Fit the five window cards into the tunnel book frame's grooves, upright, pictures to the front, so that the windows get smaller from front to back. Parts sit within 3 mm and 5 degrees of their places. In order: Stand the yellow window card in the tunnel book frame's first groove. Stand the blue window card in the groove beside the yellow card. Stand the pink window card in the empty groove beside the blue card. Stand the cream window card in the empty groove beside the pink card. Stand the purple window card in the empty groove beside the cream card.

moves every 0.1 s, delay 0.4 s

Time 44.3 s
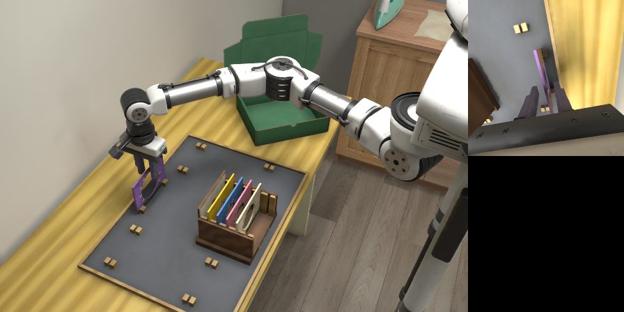C543 R444736484500600501410500543017e531674508

hold
hold
hold
hold
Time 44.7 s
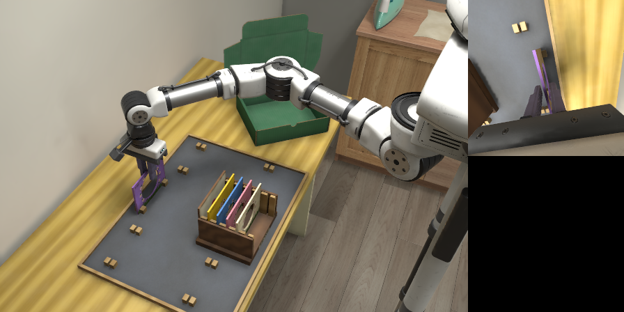C543 R444737484500600501410500543004e531674508

hold
R500489500
R500476500
R500460500
R502451499e500474498
R507447496e504471500
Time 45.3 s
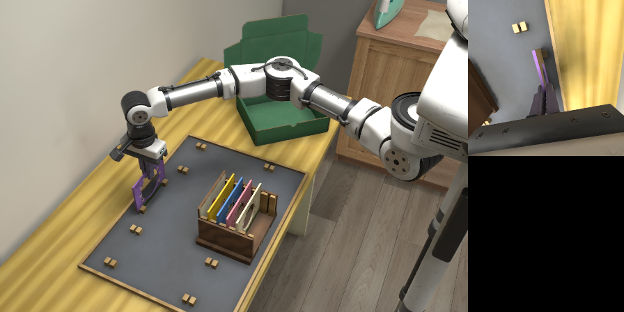C543 R444736484500600501410500543004e531673508

R514447493e510472504
R525454488e515475509
R534461484e521479514
R542473480e525484517
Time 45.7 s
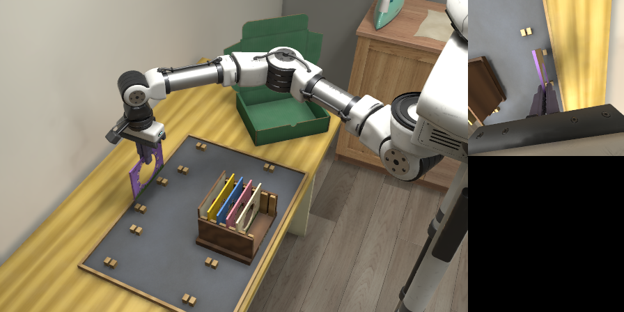C543 R445717483500600501410500543004e532664508

R546482478e527488518
R550492476e528492518
R551497475e526494516
R551500475e525495514
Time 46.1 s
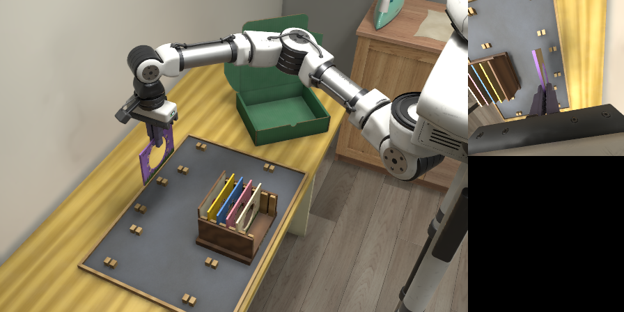C543 R458701477500600501410499543004e541655513

R551500475e523496512
R551500475e522496511
R551501475e520496509
R551501475e518496507
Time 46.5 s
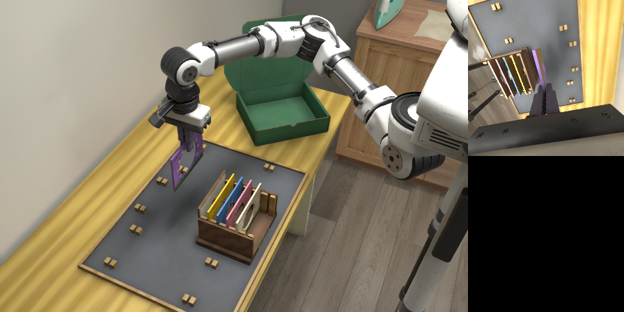C543 R479698467500600502410499543004e552651520

R549501476e516495505
R543503479e513496504
R536506482e509498503
R525510487
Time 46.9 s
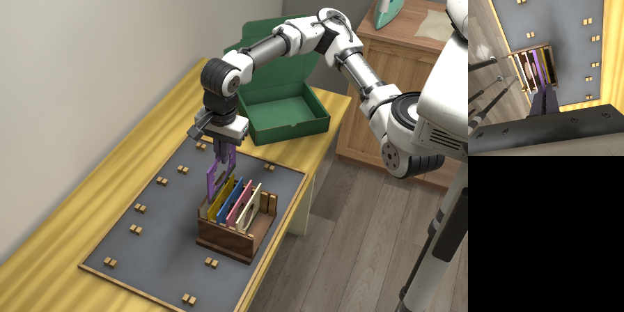C543 R500698457500600502410499543004e561649524

R515512493
R506510497
R502507498
hold
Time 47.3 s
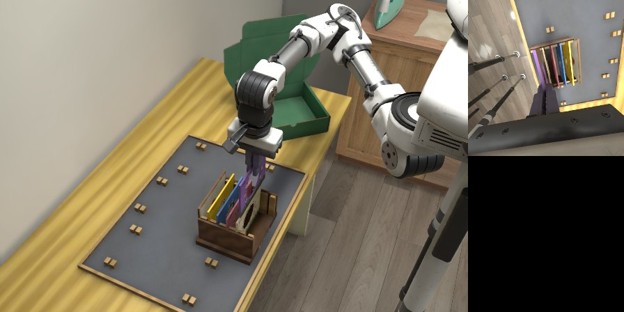C543 R515701450500600502410499543004e565648525

R499501500
hold
hold
hold
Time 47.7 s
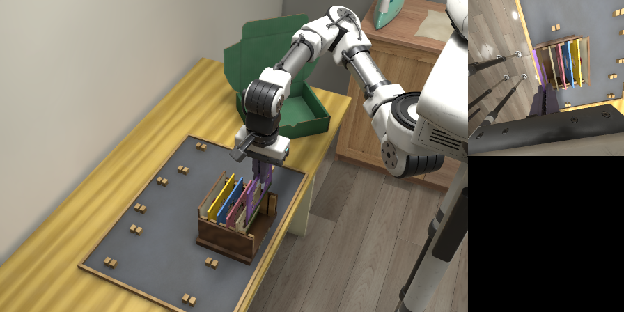C543 R517704449501600501410500543004e565650525

R500508501
R500516502
R500521502
R500520501
R500516500e499503500
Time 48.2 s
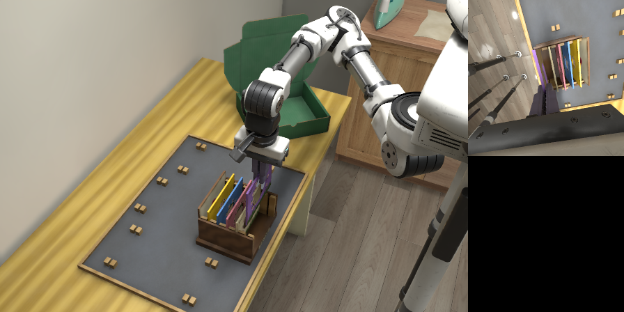C543 R517704449501600501410500543004e565650526

R500514500e499503500
R500516500e497506499
R501521500e497509500
R500526500500501500500
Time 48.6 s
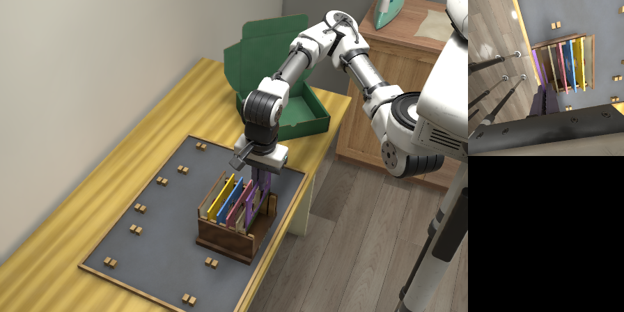C543 R517712450501600501410500543004e564654526

R500529500
R500526500
R500522500
R500516500
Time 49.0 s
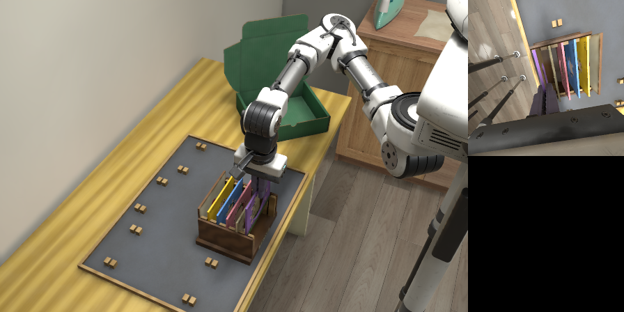C543 R517720450501600501410500543004e563657527

R501510500
R500506500
R500504500
hold
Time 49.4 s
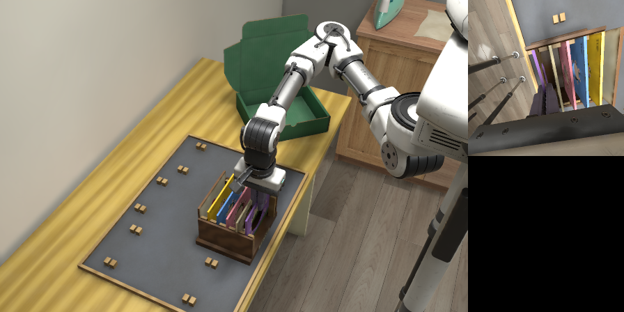C543 R517730450501600501410500544004e562662527

hold
hold
R500501500
R500502500
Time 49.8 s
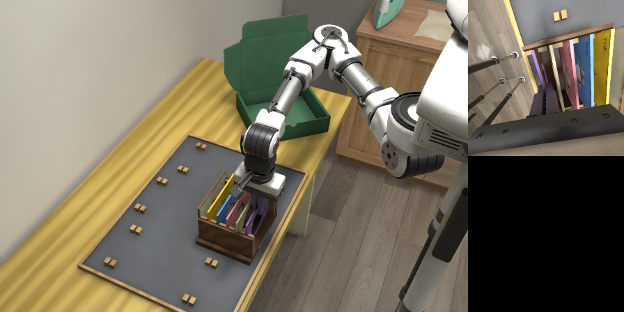C543 R517733450501600501410500544004e562663527

R500503500
R500500500
hold
hold
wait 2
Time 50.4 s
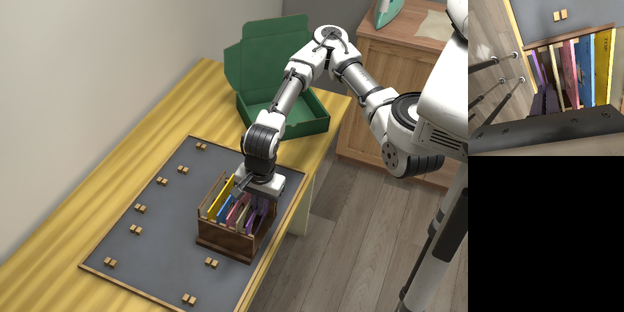C543 R517733450501600501410500544004e562663527

hold
R500500500500500500511
hold
hold
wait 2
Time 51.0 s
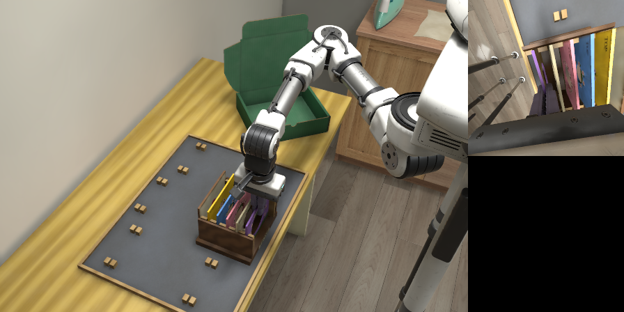C543 R517733450501600501410500544004e562663527

hold
R500495500
R500484500
R500470500500500500540
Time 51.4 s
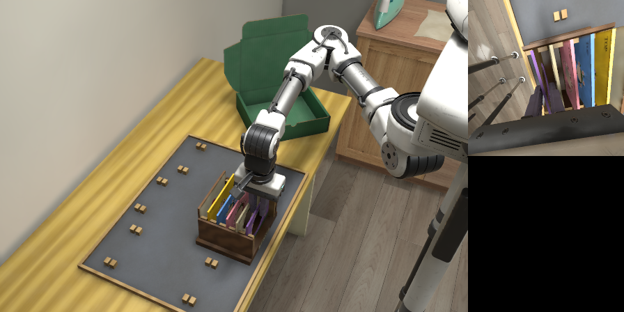C543 R517733450501600501410500544015e562663527

R500458500500500500540
R500452500500500500540e505477496
R500454500500500499540e505476496
R500461500500500499540
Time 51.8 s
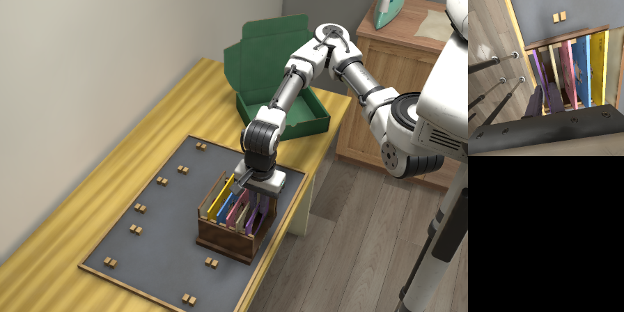C543 R517727450501600501410500544015e562661527

R499470500500500500540
R500480500500500500530
R500491500
hold
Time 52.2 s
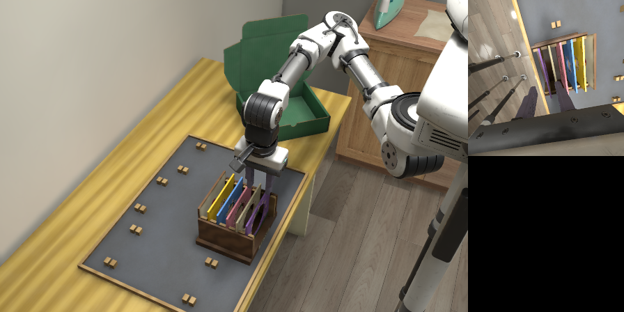C543 R517708450501600501410500544050e565652526

hold
hold
hold
hold
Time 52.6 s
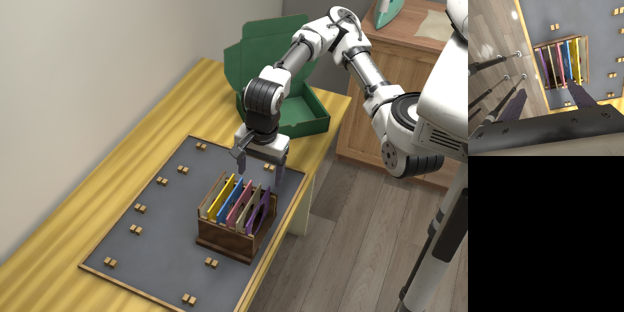C543 R517703450501600501410500544080e565650526

hold
hold
hold
hold
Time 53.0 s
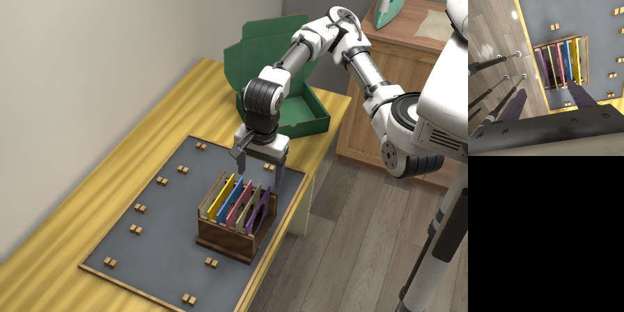C543 R517703450501600501410500544080e565650526

hold
hold
hold
hold
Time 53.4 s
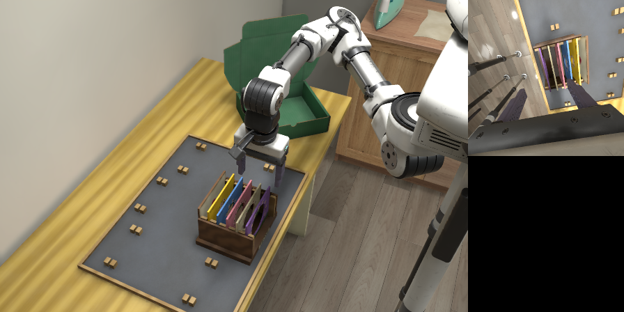C543 R517703450501600501410500544080e565650526

done
